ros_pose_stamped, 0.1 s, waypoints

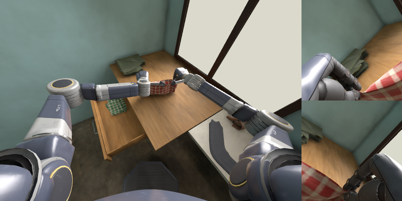R 684 -176 931, 46 9 -88, 87 17 47, 0, tips 13 37 124, 22 49 125, 8 50 126, -13 47 122, -28 49 109. L 653 38 931, 46 4 -88, -88 -8 -47, 0, tips 14 -38 125, 23 -49 125, 6 -47 126, -10 -43 56, -22 -42 51. Base. Head 0 52. Camera 110 -1 1407, 61 0 -79, 0 -100 0
right_pose: {position: {x: 0.6838, y: -0.1761, z: 0.9307}, orientation: {x: 0.617, y: 0.749, z: 0.187, w: 0.154}}
right_gripper: {position: 0.0000}
right_thumb: {thumb_x: 0.0135, thumb_y: 0.0374, thumb_z: 0.1241}
right_index: {index_x: 0.0216, index_y: 0.0485, index_z: 0.1251}
right_middle: {middle_x: 0.0083, middle_y: 0.0503, middle_z: 0.1258}
right_ring: {ring_x: -0.0128, ring_y: 0.0465, ring_z: 0.1216}
right_little: {little_x: -0.0277, little_y: 0.0486, little_z: 0.1093}
left_pose: {position: {x: 0.6529, y: 0.0381, z: 0.9306}, orientation: {x: -0.718, y: 0.654, z: -0.163, w: 0.177}}
left_gripper: {position: 0.0000}
left_thumb: {thumb_x: 0.0145, thumb_y: -0.0379, thumb_z: 0.1250}
left_index: {index_x: 0.0233, index_y: -0.0485, index_z: 0.1251}
left_middle: {middle_x: 0.0060, middle_y: -0.0474, middle_z: 0.1256}
left_ring: {ring_x: -0.0100, ring_y: -0.0431, ring_z: 0.0559}
left_little: {little_x: -0.0218, little_y: -0.0420, little_z: 0.0512}
base: {forward: 0.0000, left: 0.0000, turn_left: 0.000}
head: {pan: 0.001, tilt: 0.906}

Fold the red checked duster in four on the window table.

right_pose: {position: {x: 0.6613, y: -0.1792, z: 0.9080}, orientation: {x: 0.617, y: 0.749, z: 0.187, w: 0.153}}
right_thumb: {thumb_x: 0.0196, thumb_y: 0.0746, thumb_z: 0.1050}
right_index: {index_x: 0.0186, index_y: 0.0277, index_z: 0.1145}
right_middle: {middle_x: 0.0052, middle_y: 0.0394, middle_z: 0.1199}
right_ring: {ring_x: -0.0128, ring_y: 0.0472, ring_z: 0.1216}
right_little: {little_x: -0.0277, little_y: 0.0493, little_z: 0.1093}
left_pose: {position: {x: 0.6300, y: 0.0338, z: 0.9081}, orientation: {x: -0.718, y: 0.654, z: -0.162, w: 0.177}}
left_thumb: {thumb_x: 0.0205, thumb_y: -0.0780, thumb_z: 0.1030}
left_index: {index_x: 0.0184, index_y: -0.0314, index_z: 0.1165}
left_middle: {middle_x: 0.0030, middle_y: -0.0286, middle_z: 0.1139}
left_ring: {ring_x: -0.0106, ring_y: -0.0421, ring_z: 0.0558}
left_little: {little_x: -0.0213, little_y: -0.0412, little_z: 0.0518}
base: {forward: -0.0006, left: -0.0001, turn_left: 0.001}
head: {pan: 0.006, tilt: 0.911}
